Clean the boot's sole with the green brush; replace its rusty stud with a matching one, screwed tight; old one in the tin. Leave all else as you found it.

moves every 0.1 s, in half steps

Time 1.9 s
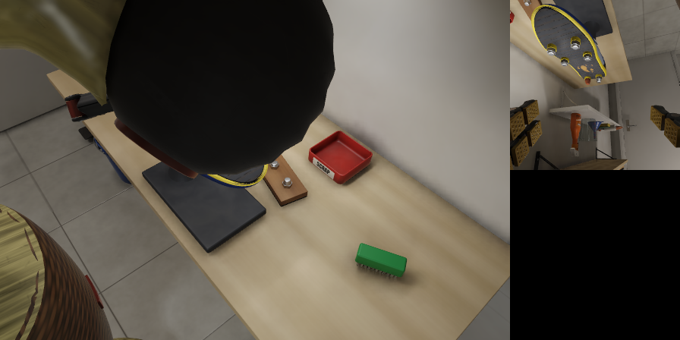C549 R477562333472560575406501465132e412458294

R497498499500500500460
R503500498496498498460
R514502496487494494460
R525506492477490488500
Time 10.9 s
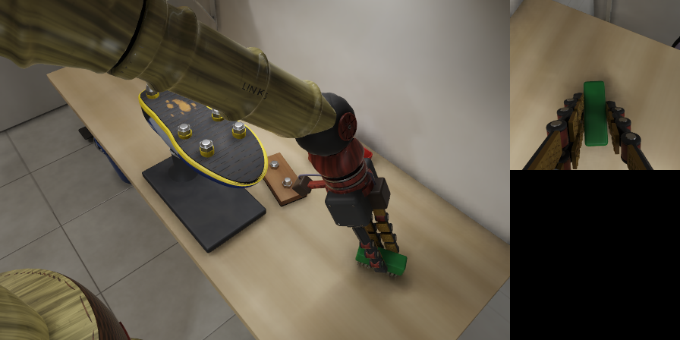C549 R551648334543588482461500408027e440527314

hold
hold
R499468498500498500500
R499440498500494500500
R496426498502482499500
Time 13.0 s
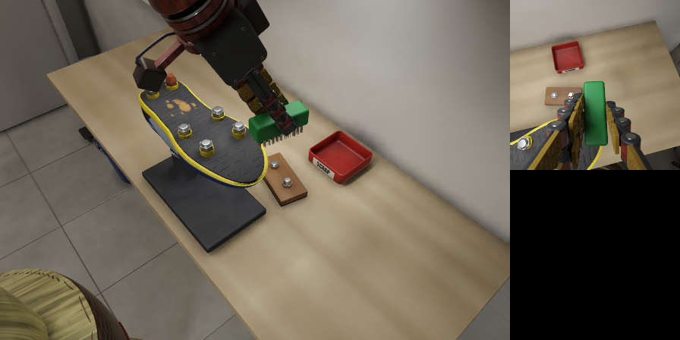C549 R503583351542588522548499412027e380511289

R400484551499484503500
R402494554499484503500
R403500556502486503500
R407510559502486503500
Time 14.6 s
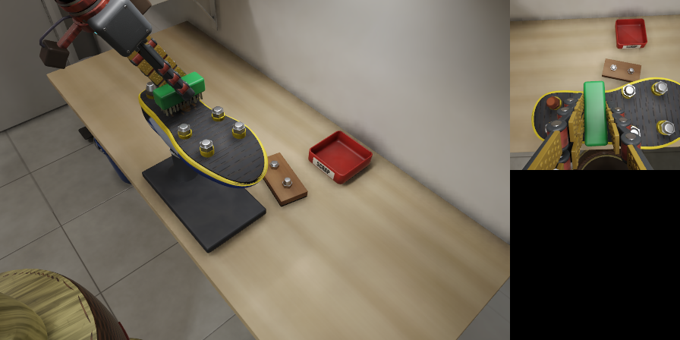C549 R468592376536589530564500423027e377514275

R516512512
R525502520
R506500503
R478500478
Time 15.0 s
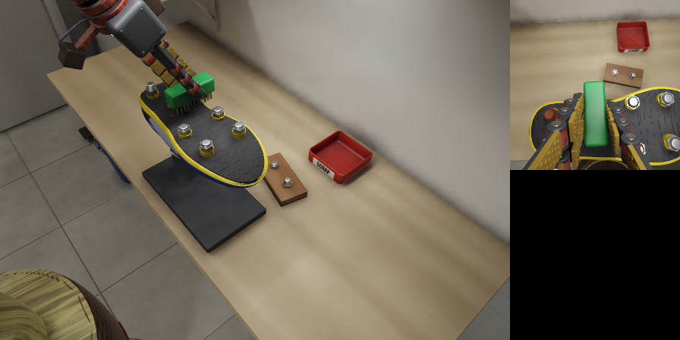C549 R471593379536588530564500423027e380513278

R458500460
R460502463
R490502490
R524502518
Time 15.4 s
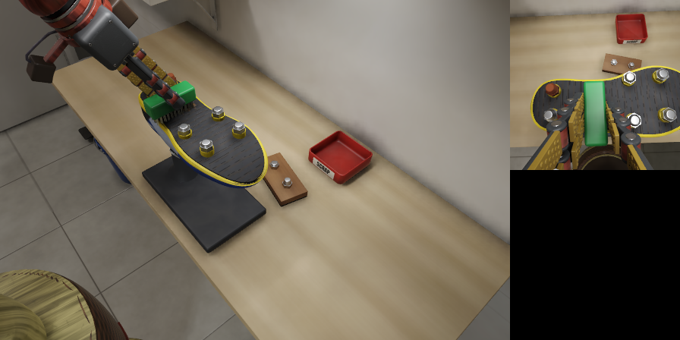C549 R465593373537588530564500423027e375515271

R543500535
R541500531
R509500504
R476500475
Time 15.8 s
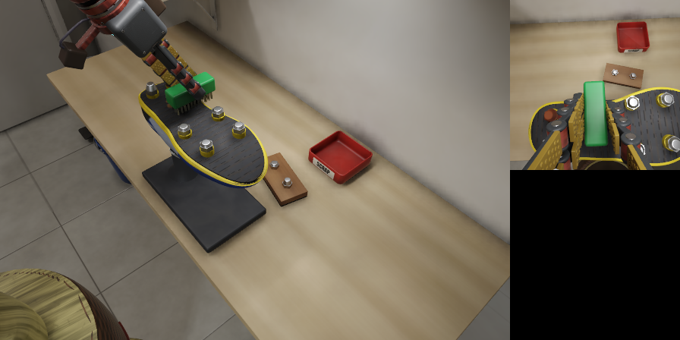C549 R471593379536588530564500423027e380513278

R456500461
R461502465
R492502493
R522502522
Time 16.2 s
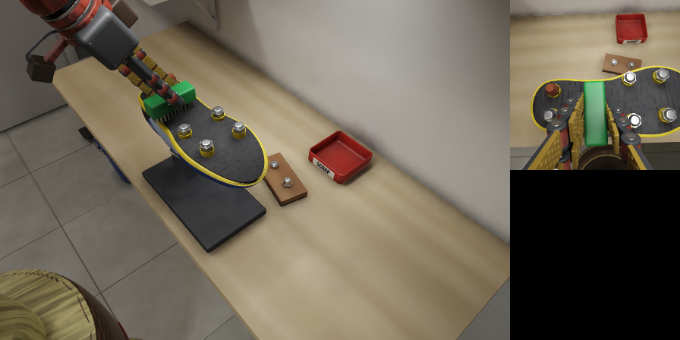C549 R465593373537588530564500423027e375515272

R539500540
R534500535
R505500509
R473500481
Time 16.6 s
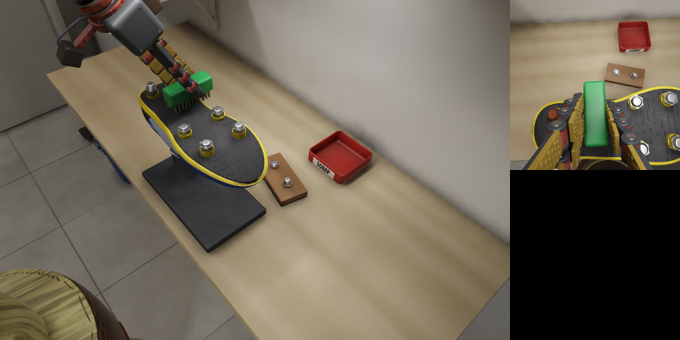C549 R470593380536588530564500423027e380513278

R455500466
R457502470
R488502495
R520500523
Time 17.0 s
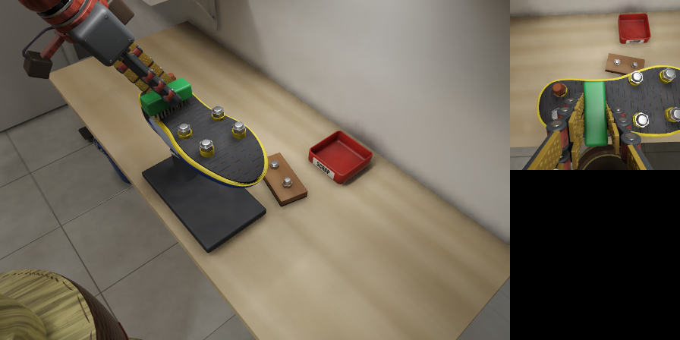C549 R463593375537588530564500423027e377515271

R539500540
R535500537
R505500509
R473500481
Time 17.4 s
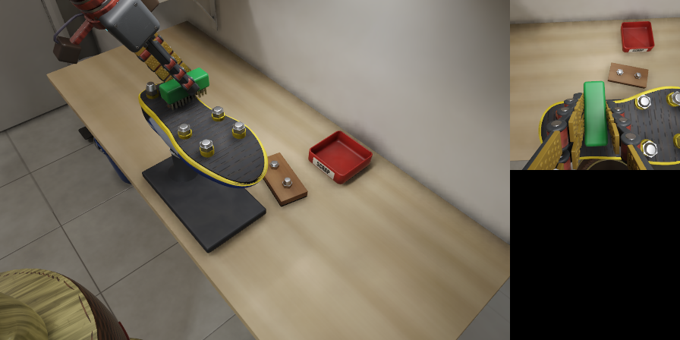C549 R469593382536588530564500423027e381513278

R455500466
R457502470
R488502495
R520500523
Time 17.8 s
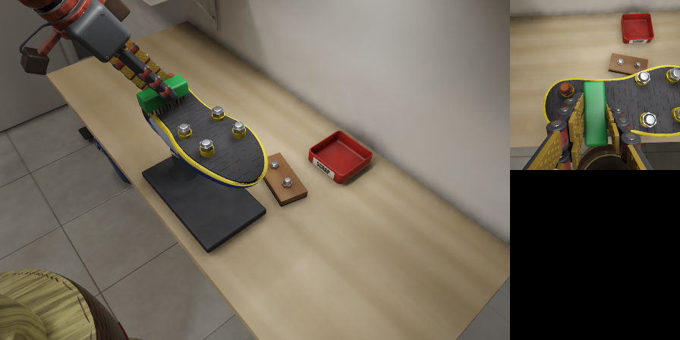C549 R461593377537588530564500423027e378515271

R539500540
R537500536
R507500508
R475500477
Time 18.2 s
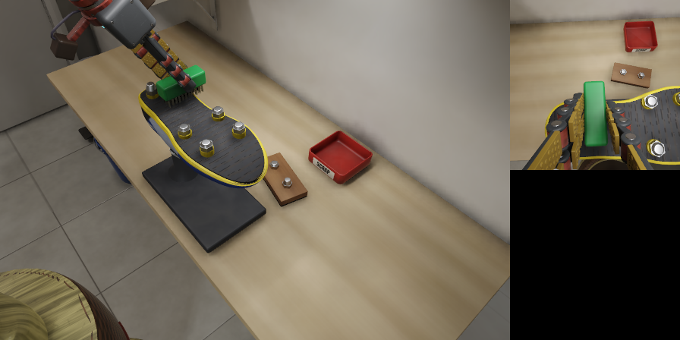C549 R467593384536588530564500423027e382513278

R459500461
R463500464
R492502491
R524500518
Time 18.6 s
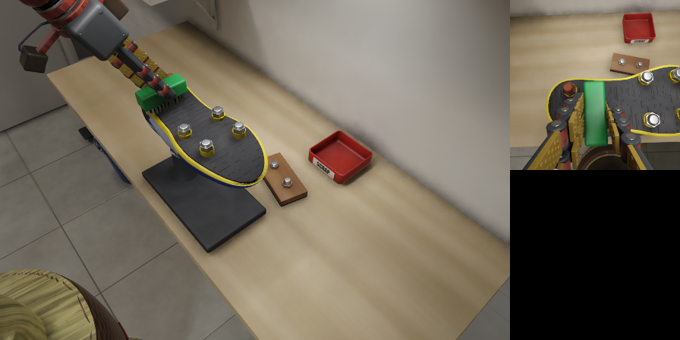C549 R460593378536588530564500423027e378515271

R543500535
R540500532
R509500504
R477500476
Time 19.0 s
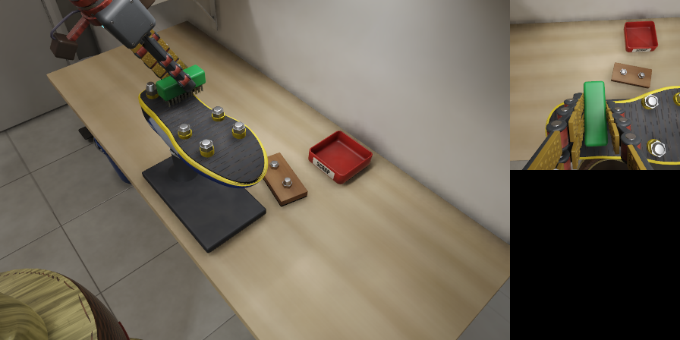C549 R467593384536588530564500423027e382513278

R458500460
R463500464
R492502491
R522498517
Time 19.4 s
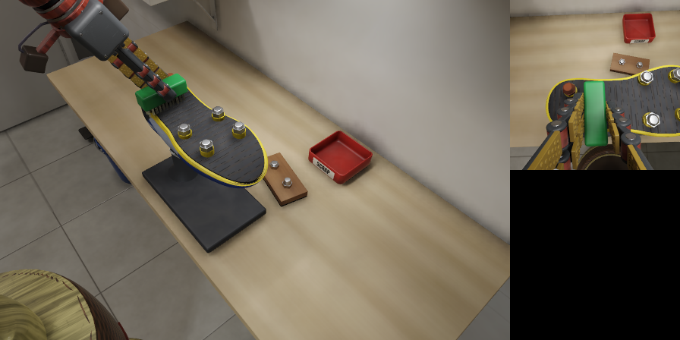C549 R461593378536588530564500423027e378515271

R525478520
R512452509
R500428496
R496424493
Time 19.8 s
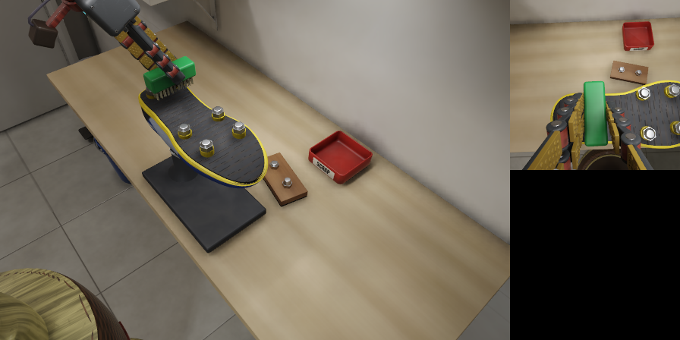C549 R464585381536588530564500423027e379513274

R500436496
R502456499
R502476499
R499488498
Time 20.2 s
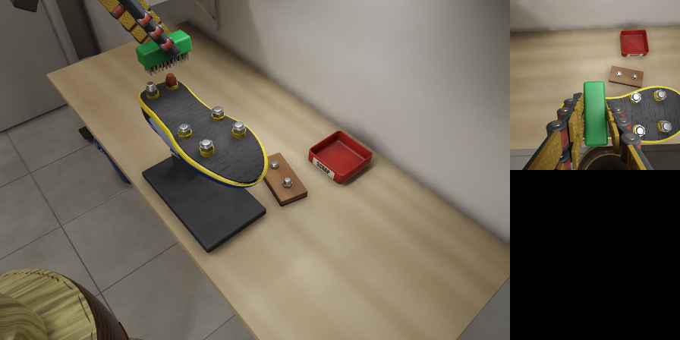C549 R464576381536588530564500423027e379513274

hold
hold
R522502478500502500500
R546506460500506500500
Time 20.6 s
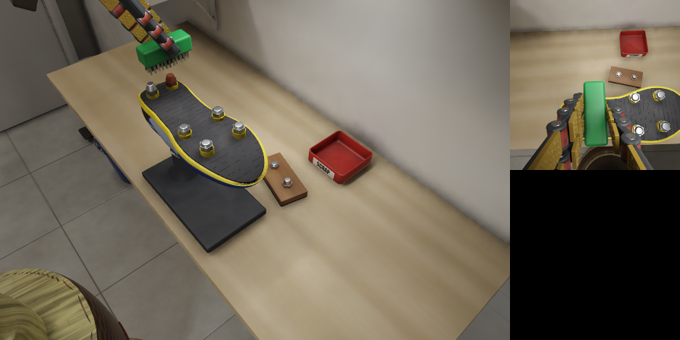C549 R465576380536588529563500423027e379513274

R566508443500510500500
R577510434499512498500
R583512429499514498500
R586510429499514498500
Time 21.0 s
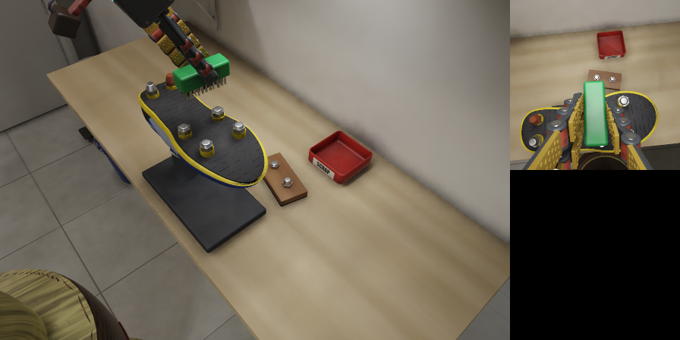C549 R481579367538589527557501418027e375512280

R587508431499512498500
R589508434499512498500
R591514438498514497500
R591522442498516497500
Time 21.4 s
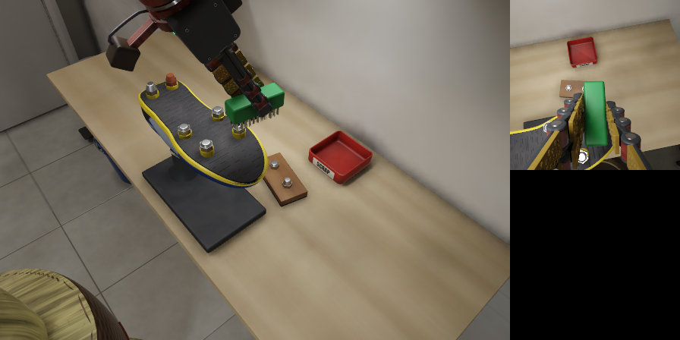C549 R500581353540588524550501413027e380511289

R592532447499518498500
R590540452499518498500
R589548458499520498500
R586552461498524497500
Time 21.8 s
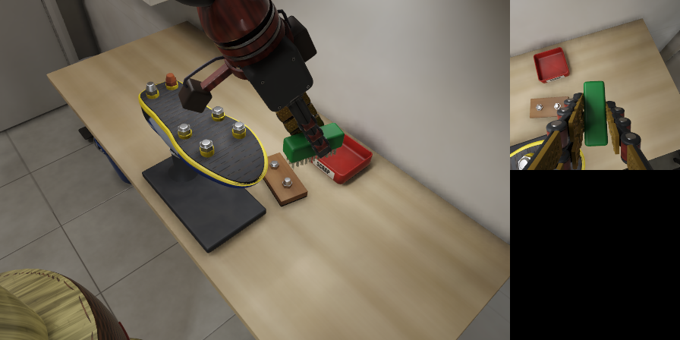C549 R520590343542589519538501408027e393510296

R583560463498524497500
R579566468499526498500
R572576472499528498500
R565582476501528497500
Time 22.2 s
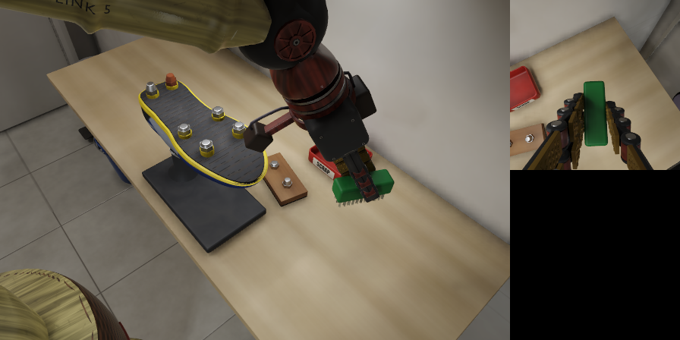C549 R537605336545589509520500402027e409512301

R556586481501530497500
R549586485499534498500
R540584493499538498500
R529578497501538497500
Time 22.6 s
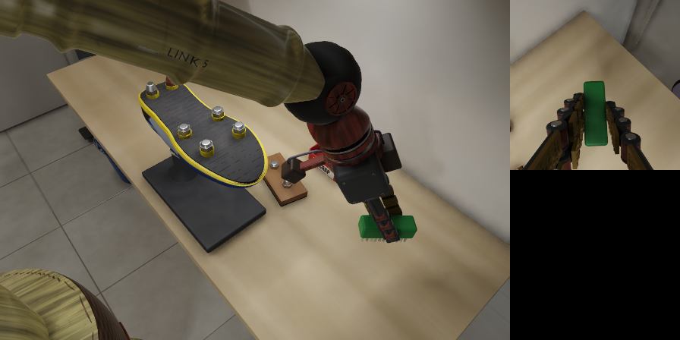C549 R548624333546589498495500400027e425517306

R514566501501538497500
R506556503499538498500
R503548505499534498500
R501544506499526498500
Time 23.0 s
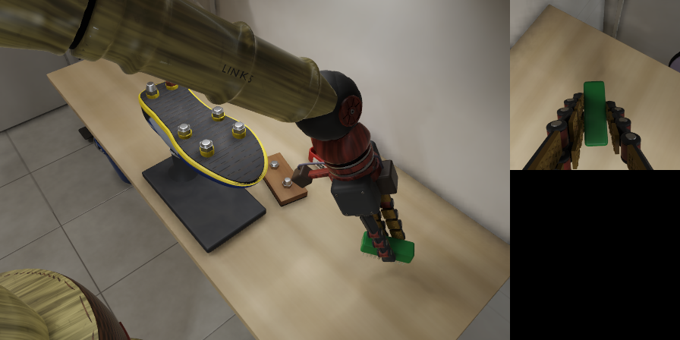C549 R551638333544589485469500405027e435523311

R500536504501516497500
R498530501502508499500
R497528499
R497526499500500500518
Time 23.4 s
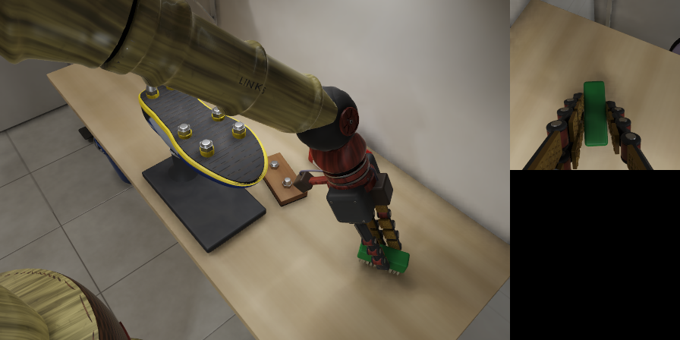C549 R551646333543588482461500408027e439526313

R497514499
hold
hold
hold
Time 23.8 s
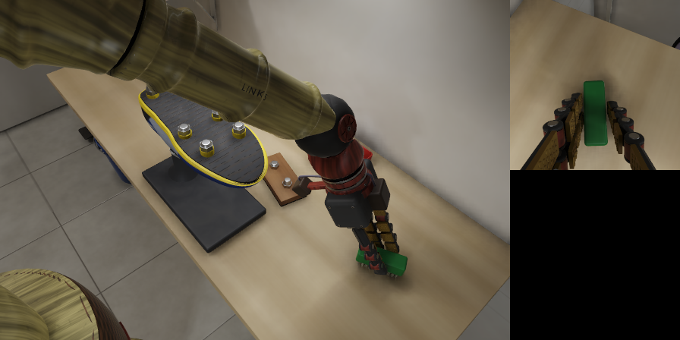C549 R551648333543588482461500408032e440527314

hold
hold
hold
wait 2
R499470498
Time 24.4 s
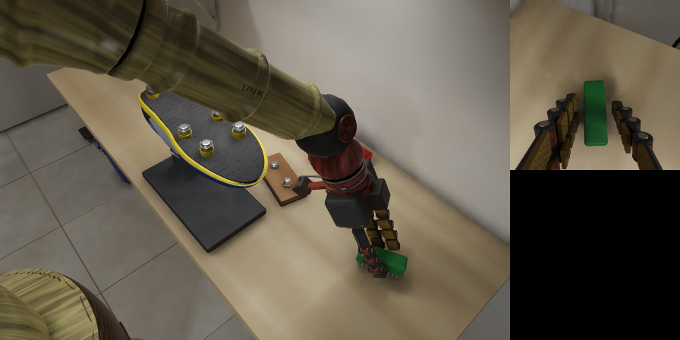C549 R551648333543588482461500408045e440527314

R499442498500498500500
R497426495499486498500
R493434492499472498500
R492438491499466498500
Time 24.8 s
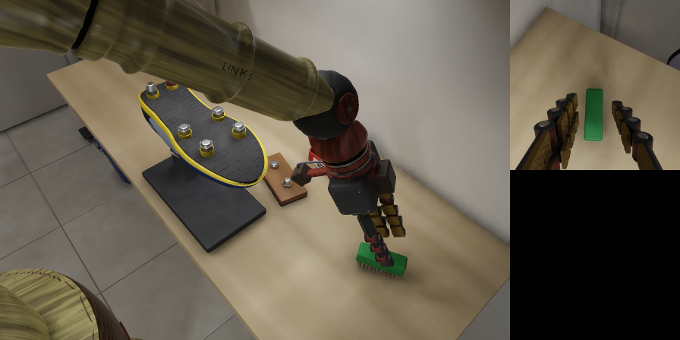C549 R551635333546588486471500404045e432522310

R488442491500464496482
R478436494499462494500
R462426499499462494500
R447416505500466493500
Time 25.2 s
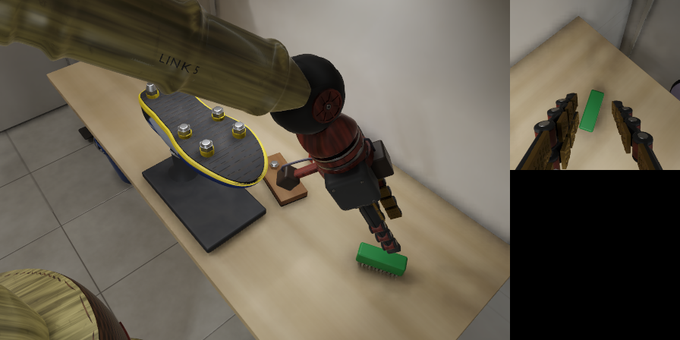C549 R546622332551586499499500400045e419516304

R434414510500472493500
R427416514500476493500
R423420519501480495500
R419428524501484495500
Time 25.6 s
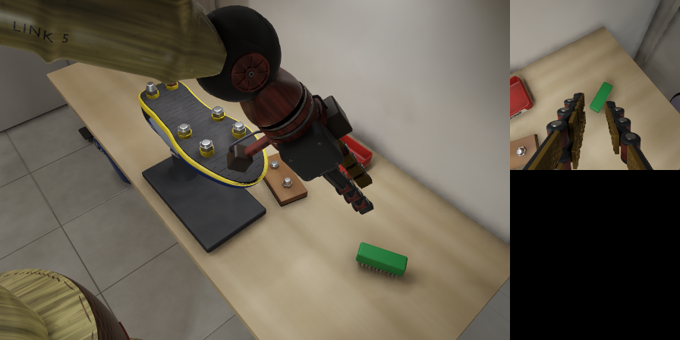C549 R531604335556582510517500401027e398511297

R414434527501486495500
R409440530501490495500
R407444531501492495500
R406450534502492496500
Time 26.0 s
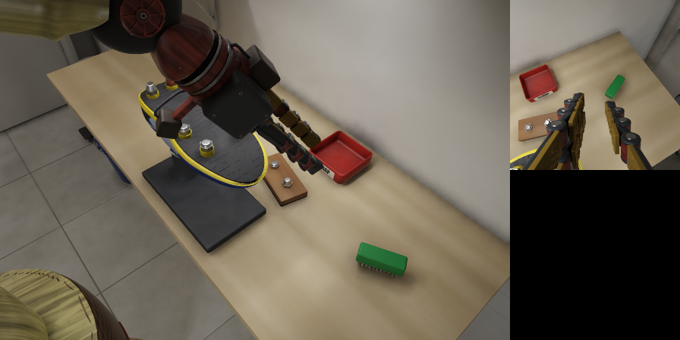C549 R515593340559579515524500403027e378512289

R406456538502494496500
R405466544503496498500
R406472550502496499500
R408478553502496499500
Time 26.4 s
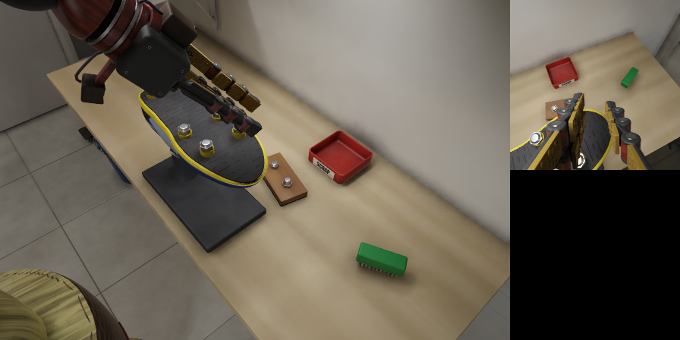C549 R492583351562576518529499404027e367516275

R409486558
R409494562
R411498566503500501500
R414500566
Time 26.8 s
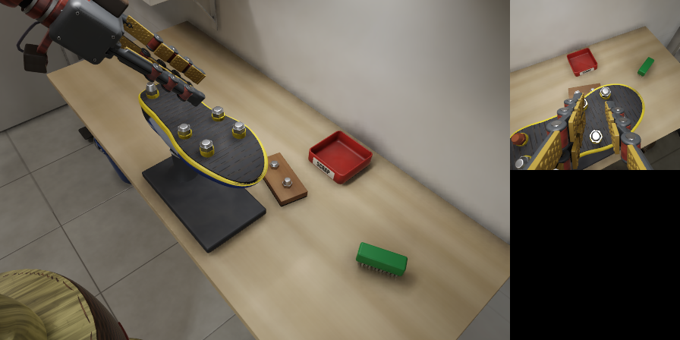C549 R473582364563575519529499404027e374518262

R415504568
R417512571
R425518574
R443522570
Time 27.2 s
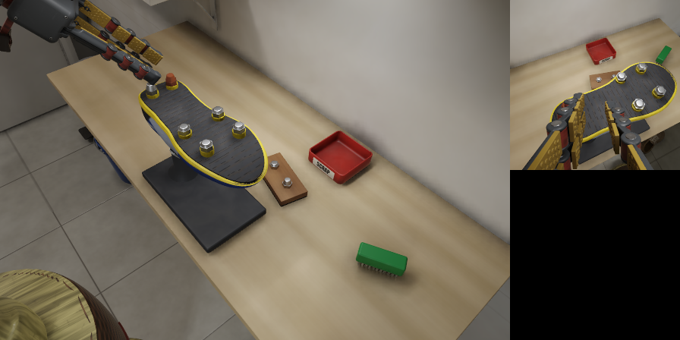C549 R455584379563575519529500404027e388516265

R468526560
R500522544
R521518525
R519510510
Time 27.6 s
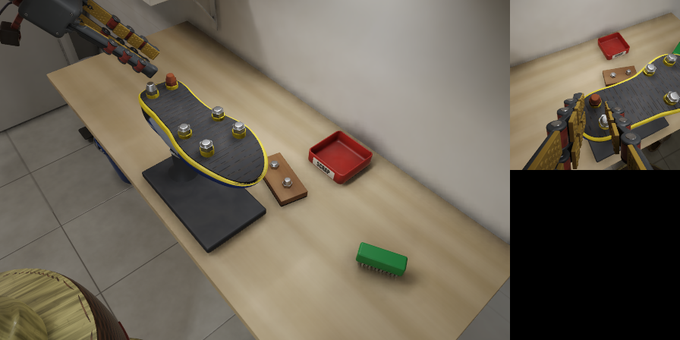C549 R453589389563576519529499404027e391514275

hold
hold
hold
R513506502499508503500
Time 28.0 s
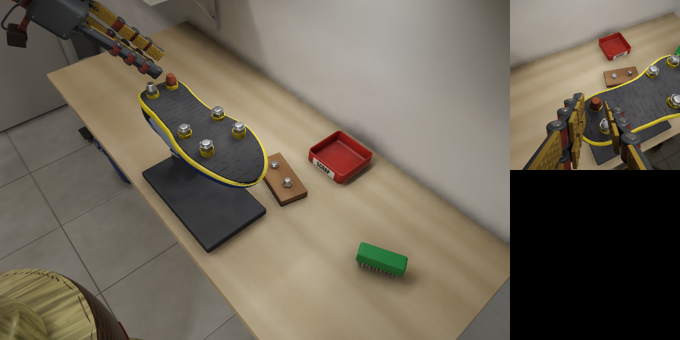C549 R454590390562576519530500404027e391514276

R526514506499516505500
R527518507498524508500
R519514505499528505500
R512510500500532504500
